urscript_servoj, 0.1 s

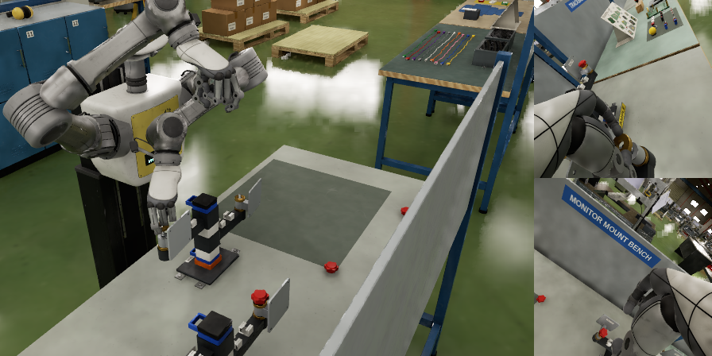R joints 118 78 -63 104 99 -99 55, 564 -278 534, 0 -1 -100, 100 0 0, 22, tips 15 24 122, 17 78 123, 7 47 80, -11 43 71. L joints 122 7 -84 92 85 -51 62, 444 -360 234, -2 3 -100, -52 85 4, 10, tips 17 -36 122, 18 -75 122, 7 -49 68, -11 -46 60. Torso joints 616. Base. Camera 1164 -1092 940, -44 75 -50, 86 51 1
servoj([2.0525, 1.3539, -1.0998, 1.8152, 1.7232, -1.7277, 0.9554]) # right
rq_move(200) # right
set_thumb([0.015, 0.024, 0.122]) # right
set_index([0.017, 0.078, 0.123]) # right
set_middle([0.007, 0.047, 0.080]) # right
set_ring([-0.011, 0.043, 0.071]) # right
servoj([2.1261, 0.1264, -1.4596, 1.6091, 1.4833, -0.8866, 1.0750]) # left
rq_move(231) # left
set_thumb([0.017, -0.036, 0.122]) # left
set_index([0.018, -0.075, 0.122]) # left
set_middle([0.007, -0.049, 0.068]) # left
set_ring([-0.011, -0.046, 0.060]) # left
set_torso([0.616])
set_base([0.000, 0.000, 0.0000])

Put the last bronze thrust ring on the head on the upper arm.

servoj([2.0518, 1.3542, -1.1000, 1.8164, 1.7231, -1.7270, 0.9561]) # right
rq_move(201) # right
set_thumb([0.016, 0.024, 0.122]) # right
set_ring([-0.011, 0.043, 0.070]) # right
servoj([2.1203, 0.1226, -1.4724, 1.6144, 1.4707, -0.8761, 1.0858]) # left
rq_move(255) # left
set_thumb([0.018, -0.071, 0.101]) # left
set_index([0.027, -0.033, 0.094]) # left
set_middle([0.007, -0.048, 0.068]) # left
set_ring([-0.011, -0.045, 0.061]) # left
set_base([0.000, 0.000, -0.0004])
